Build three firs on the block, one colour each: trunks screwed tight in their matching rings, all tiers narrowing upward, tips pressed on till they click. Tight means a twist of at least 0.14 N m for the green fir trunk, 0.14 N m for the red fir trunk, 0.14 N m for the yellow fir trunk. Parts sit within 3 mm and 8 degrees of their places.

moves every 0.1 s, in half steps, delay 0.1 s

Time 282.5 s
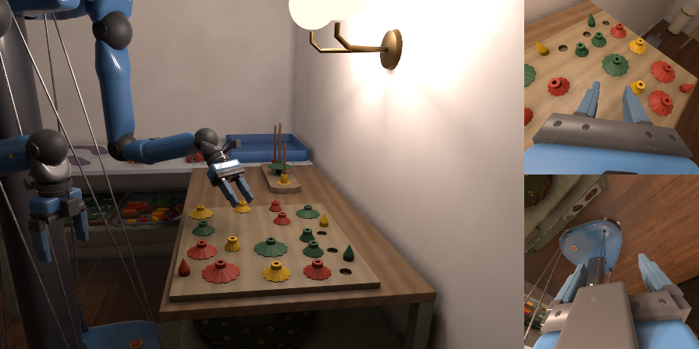C517 R391598432500600500469500405094e316550457 L487591481549564441423501437042e386564547

L482502392500524502500
L482500392500522502500
L482500392498522500500
L482502392498522500500
L482504394500522500500
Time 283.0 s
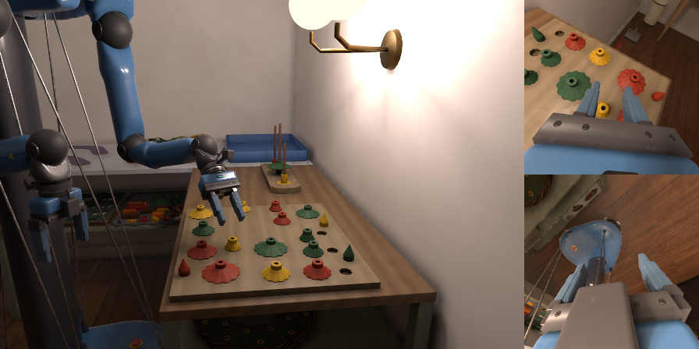C517 R391598432500600500469500405094e316550457 L482591451535564432411500455042e397563538

L482508400500522500500
L484516410500520500500
L490520438500514500500
L496522468
L500514490498502500500
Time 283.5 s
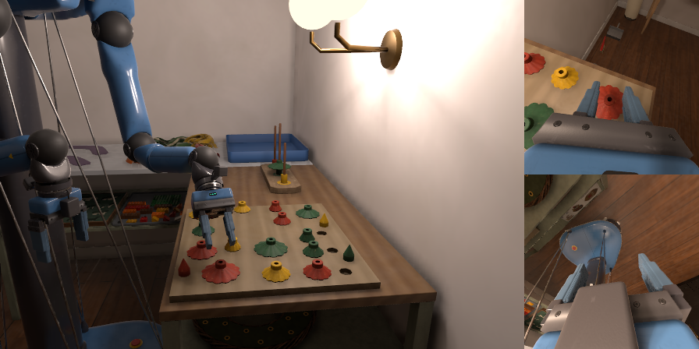C517 R391598432500600500469500405094e316550457 L478596431525565428405501468042e405561529

hold
hold
hold
L500508498
L500518498
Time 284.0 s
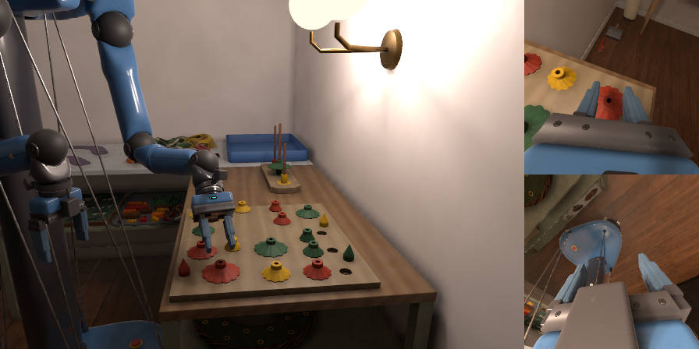C517 R390598432500600500469500405094e316550457 L478597431525564427405500468042e405561529

L500526500
L500534502
L500530502
L500520500500500500460
L500510500500500500460
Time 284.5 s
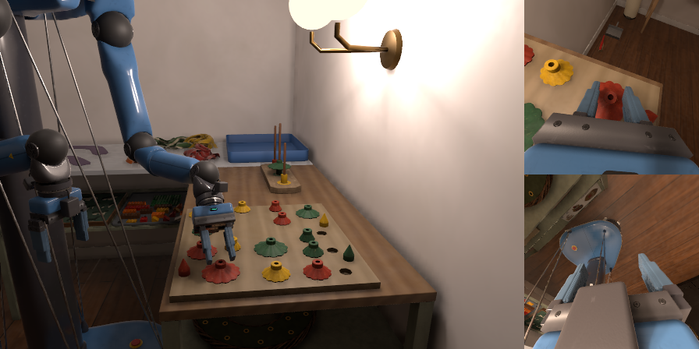C517 R391598432500600500469500405094e316550457 L478605431524564427405500468042e406560529

L500504500500500500460
L500500500500500500467
hold
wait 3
L500490500
L500476500
